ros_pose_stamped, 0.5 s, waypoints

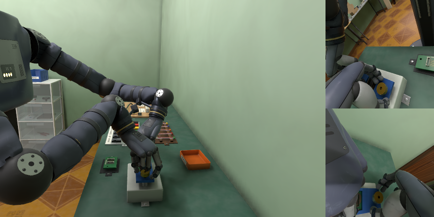R 510 -46 92, 1 1 -100, 90 -44 0, 42, tips 15 19 124, 24 75 125, 6 75 126, -10 40 66, -21 39 60. L 501 72 91, 0 0 -100, 56 83 0, 41, tips 15 -19 124, 23 -75 125, 6 -75 125, -10 -40 66, -22 -39 60. Base. Camera 519 -660 446, 6 97 -24, 100 -5 4
right_pose: {position: {x: 0.5096, y: -0.0460, z: 0.0918}, orientation: {x: -0.848, y: -0.530, z: -0.006, w: 0.004}}
right_gripper: {position: 0.0416}
right_thumb: {thumb_x: 0.0151, thumb_y: 0.0185, thumb_z: 0.1243}
right_index: {index_x: 0.0237, index_y: 0.0750, index_z: 0.1251}
right_middle: {middle_x: 0.0059, middle_y: 0.0753, middle_z: 0.1256}
right_ring: {ring_x: -0.0096, ring_y: 0.0404, ring_z: 0.0658}
right_little: {little_x: -0.0214, little_y: 0.0389, little_z: 0.0598}
left_pose: {position: {x: 0.5009, y: 0.0723, z: 0.0906}, orientation: {x: 0.295, y: 0.956, z: -0.001, w: 0.001}}
left_gripper: {position: 0.0410}
left_thumb: {thumb_x: 0.0150, thumb_y: -0.0187, thumb_z: 0.1242}
left_index: {index_x: 0.0234, index_y: -0.0746, index_z: 0.1249}
left_middle: {middle_x: 0.0058, middle_y: -0.0748, middle_z: 0.1247}
left_ring: {ring_x: -0.0098, ring_y: -0.0402, ring_z: 0.0660}
left_little: {little_x: -0.0215, little_y: -0.0392, little_z: 0.0595}
base: {forward: 0.0000, left: 0.0000, turn_left: 0.000}

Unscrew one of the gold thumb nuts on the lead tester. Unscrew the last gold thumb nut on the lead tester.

right_pose: {position: {x: 0.5086, y: -0.0474, z: 0.0914}, orientation: {x: -0.883, y: -0.470, z: -0.001, w: 0.001}}
right_gripper: {position: 0.0409}
right_thumb: {thumb_x: 0.0152, thumb_y: 0.0188, thumb_z: 0.1243}
right_index: {index_x: 0.0236, index_y: 0.0752, index_z: 0.1251}
right_middle: {middle_x: 0.0069, middle_y: 0.0754, middle_z: 0.1255}
right_ring: {ring_x: -0.0098, ring_y: 0.0401, ring_z: 0.0655}
right_little: {little_x: -0.0207, little_y: 0.0390, little_z: 0.0592}
left_pose: {position: {x: 0.5004, y: 0.0727, z: 0.0907}, orientation: {x: 0.359, y: 0.933, z: 0.000, w: 0.001}}
left_gripper: {position: 0.0405}
left_thumb: {thumb_x: 0.0150, thumb_y: -0.0183, thumb_z: 0.1243}
left_index: {index_x: 0.0233, index_y: -0.0742, index_z: 0.1254}
left_middle: {middle_x: 0.0058, middle_y: -0.0744, middle_z: 0.1251}
left_ring: {ring_x: -0.0099, ring_y: -0.0405, ring_z: 0.0654}
left_little: {little_x: -0.0209, little_y: -0.0393, little_z: 0.0587}
base: {forward: 0.0001, left: 0.0000, turn_left: 0.001}
